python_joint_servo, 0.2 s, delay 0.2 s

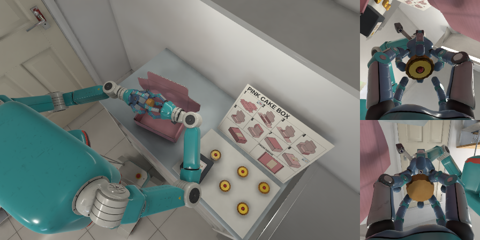R joints 28 37 -18 100 115 -70 -107, 428 -117 1079, -7 98 -18, -71 8 70, 47, tips 0 -30 122, 30 0 123, 0 31 122, -30 0 122. L joints 34 14 -42 91 -58 32 9, 426 -108 1078, 8 -98 18, 100 8 -1, 76, tips 0 44 123, 44 0 123, 0 -45 123, -44 0 123. Torso joints 522. Base. Camera 115 -464 1886, 36 22 -91, 53 -85 0
right.servo_j([0.486, 0.640, -0.306, 1.745, 2.015, -1.223, -1.872])
right.gripper.move(0.047)
right.move_thumb(0.000, -0.030, 0.122)
right.move_index(0.030, 0.000, 0.123)
right.move_middle(0.000, 0.031, 0.122)
right.move_ring(-0.030, 0.000, 0.122)
left.servo_j([0.593, 0.246, -0.737, 1.588, -1.020, 0.556, 0.165])
left.gripper.move(0.076)
left.move_thumb(0.000, 0.044, 0.123)
left.move_index(0.044, 0.000, 0.123)
left.move_middle(0.000, -0.045, 0.123)
left.move_ring(-0.044, 0.000, 0.123)
torso.move(0.522)
base.move(0.000, 0.000, 0.000)

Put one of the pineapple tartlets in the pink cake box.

right.gripper.move(0.032)
right.move_thumb(0.000, -0.025, 0.121)
right.move_index(0.022, -0.001, 0.120)
right.move_middle(0.000, 0.022, 0.120)
right.move_ring(-0.022, 0.000, 0.120)
left.gripper.move(0.047)
left.move_thumb(0.000, 0.030, 0.123)
left.move_index(0.032, 0.000, 0.123)
left.move_middle(0.000, -0.031, 0.123)
left.move_ring(-0.031, 0.000, 0.123)
